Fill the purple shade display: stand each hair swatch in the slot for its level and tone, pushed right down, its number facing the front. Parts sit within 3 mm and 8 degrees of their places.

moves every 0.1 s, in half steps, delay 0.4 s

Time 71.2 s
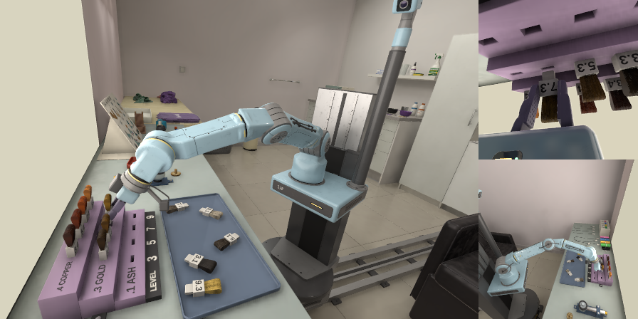C520 R429591375446582481535502406028e528532421

R500508500
R500510502
R500512500
R500512500
R500512500
R500512500
R500512500
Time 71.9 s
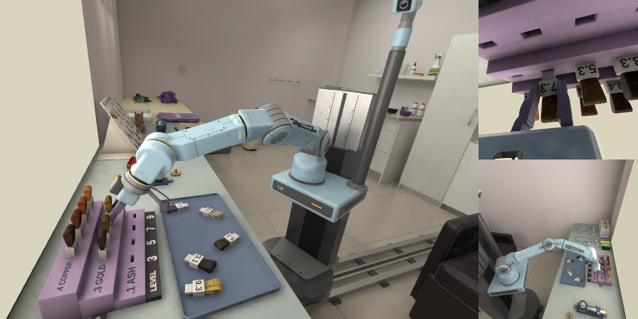C520 R429593375446582481535502406028e528533421

R500512500
R500512500
R498512500
R498510500
R498510500500498498500
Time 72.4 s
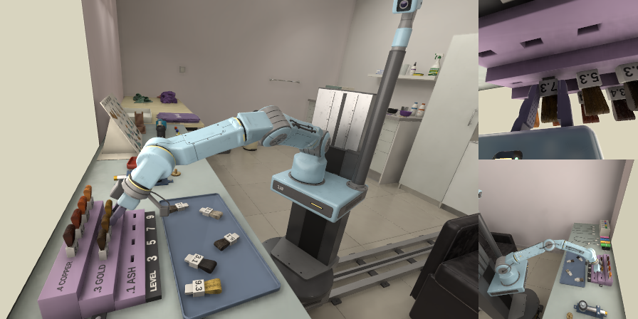C520 R429596375446582481535502406028e528534420

hold
hold
R500506500500500500513
R500502500
R498498500
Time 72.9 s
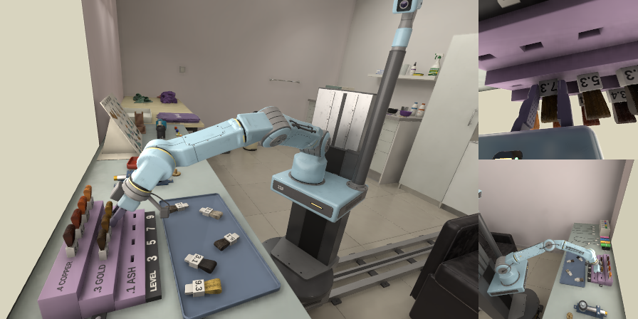C520 R429597375446582481536502407028e528535421

R500494500
R505490497
R510482494
R515472499
R518466504
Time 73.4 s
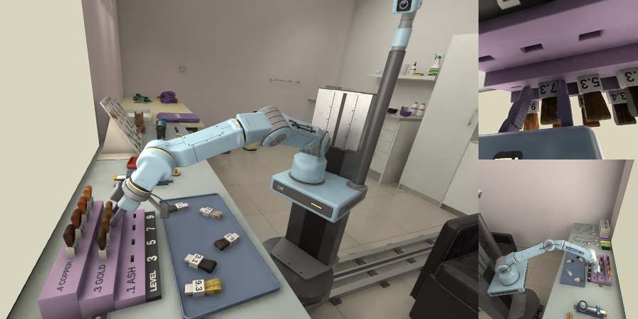C520 R429597375446582481536502407041e528535421

R524462501506492501500
R531464497513482507500
R543472489525464516500
R555482481540444523496
R561496472551432527500
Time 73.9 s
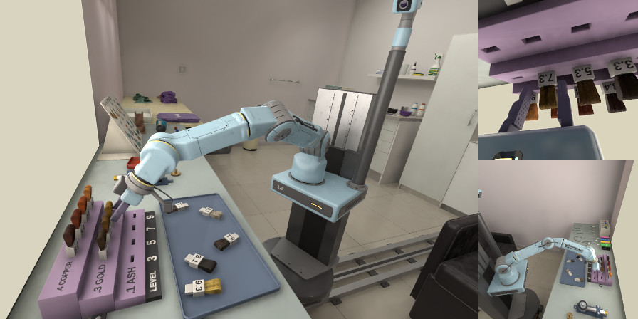C520 R432591375446582481536502407041e531529420

R564504469559424531500
R565510465563424532500
R562512466565424532500
R563516464567426531500
R562516466569428531500
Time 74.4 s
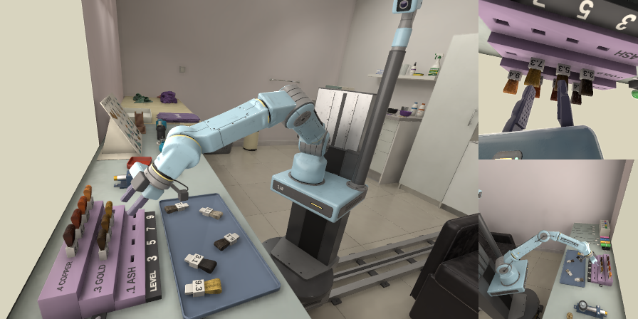C520 R445585371441579481567534433037e543518418

R563514464569430531500
R562514466571432532500
R562514466573434530500
R563514464573436530500e567526472
R561516466573438530500
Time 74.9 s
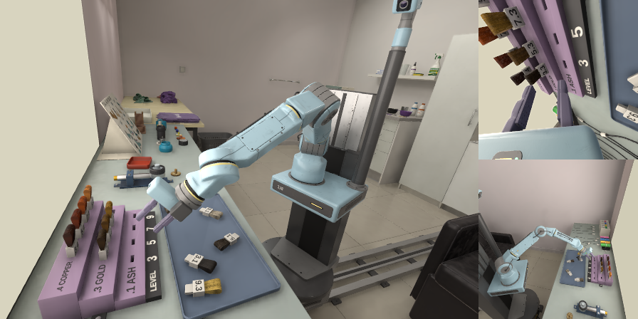C520 R462589361432571482568570523037e558515412

R558518469572444528500
R549520474562452524500
R536522477547464518500
R523520487530478511500
R512514492517490506500
